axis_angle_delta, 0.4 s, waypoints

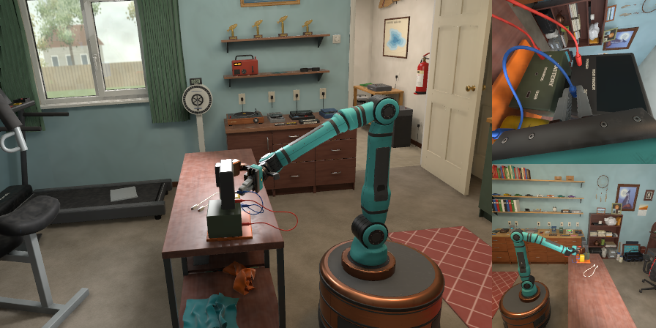R 682 203 147, 64 74 -21, 1 26 97, 12. Base. Camera 770 1656 734, -7 -95 -31, -99 9 -5

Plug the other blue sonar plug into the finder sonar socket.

position: 1.2 0.0 0.0; rotation: 0.15 -0.18 -0.97 0.4; gripper: 0.0
base: 0.0 0.0 0.0
